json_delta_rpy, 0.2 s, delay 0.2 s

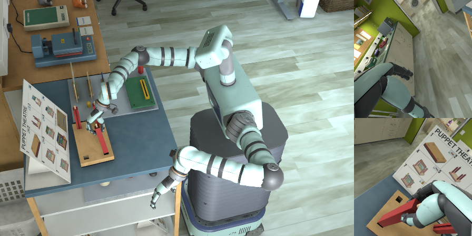R 646 -15 168, -15 15 -98, 99 5 -14, 18, tips 13 23 105, 18 53 106, 4 54 105. L 462 403 203, 0 0 -100, -91 -42 0, 81, tips 13 10 103, 18 -89 104, 3 -90 105. Base. Camera 676 1229 1525, -20 -66 -72, -96 27 3

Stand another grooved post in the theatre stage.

{"right": {"position": {"x": 0.6, "y": -0.6, "z": -4.9}, "rotation": {"roll": 0.1, "pitch": 0.5, "yaw": -0.5}, "grip": 0.04}}
